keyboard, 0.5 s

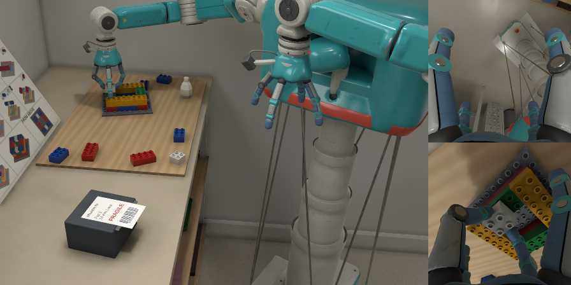R -310 661 1439, 1 100 -1, 98 -1 20, 25, tips 0 -19 122, 76 0 121, 0 19 122, -75 0 122. L 164 452 892, 0 100 0, -83 0 56, 126, tips 0 73 123, 73 0 123, 0 -73 123, -73 0 123. Base. Camera 1541, 2 51 86, 100 -4 0

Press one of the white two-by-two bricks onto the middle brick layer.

R> f9 x15
